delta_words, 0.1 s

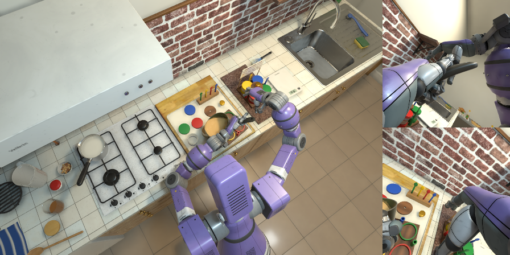R 324 1083 614, -3 100 7, -43 -7 90, 96, tips 15 -12 123, 24 101 126, 6 107 125, -10 40 66. L 320 1122 513, 99 11 9, 3 47 -88, 0, tips 66 -95 79, 22 -41 66, 5 -37 60, -13 -44 60. Base. Camera 1411, 1 92 40, 100 -1 0

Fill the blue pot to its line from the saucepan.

R near 1t500500500i500504499m500500500r500500499 L right 9 down 13 near 3 tipaway 1 tipleft 5t498500501i500499495m500496495r500499497 B500500500
